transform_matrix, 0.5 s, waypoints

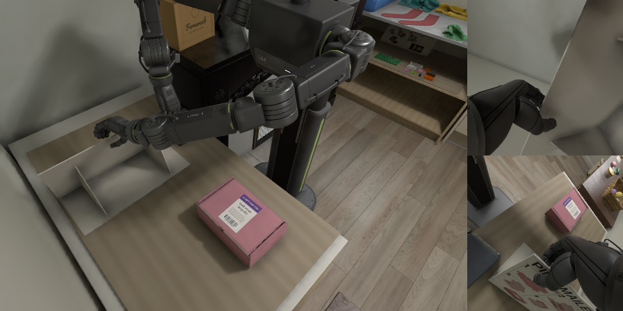R 481 -146 256, 9 -50 -86, -1 86 -50, 22, tips 13 21 104, 17 56 105, 3 56 105, -10 56 102, -23 58 92. L 674 -147 259, 50 -43 -75, -1 87 -49, 23, tips 12 -22 105, 17 -57 105, 4 -57 105, -11 -57 102, -24 -58 92. Base. Camera 829 510 824, -48 -48 -73, -72 69 2
right matrix: -0.996 -0.009 0.091 0.481 -0.054 0.864 -0.500 -0.146 -0.074 -0.503 -0.861 0.256; gripper: 0.022; thumb: 0.013 0.021 0.104; index: 0.017 0.056 0.105; middle: 0.003 0.056 0.105; ring: -0.010 0.056 0.102; little: -0.023 0.058 0.092
left matrix: -0.864 -0.006 0.504 0.674 -0.254 0.869 -0.425 -0.147 -0.435 -0.495 -0.752 0.259; gripper: 0.023; thumb: 0.012 -0.022 0.105; index: 0.017 -0.057 0.105; middle: 0.004 -0.057 0.105; ring: -0.011 -0.057 0.102; little: -0.024 -0.058 0.092
base: 0.000 0.000 0.000

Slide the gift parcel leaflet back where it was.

right matrix: -0.996 -0.010 0.091 0.481 -0.054 0.864 -0.500 -0.130 -0.074 -0.503 -0.861 0.286; gripper: 0.035; thumb: 0.013 0.015 0.104; index: 0.017 0.063 0.105; middle: 0.003 0.063 0.105; ring: -0.010 0.063 0.102; little: -0.023 0.065 0.092
left matrix: -0.864 -0.006 0.504 0.675 -0.254 0.869 -0.425 -0.130 -0.435 -0.495 -0.752 0.288; gripper: 0.035; thumb: 0.012 -0.016 0.105; index: 0.017 -0.063 0.105; middle: 0.004 -0.064 0.105; ring: -0.011 -0.064 0.102; little: -0.024 -0.066 0.092
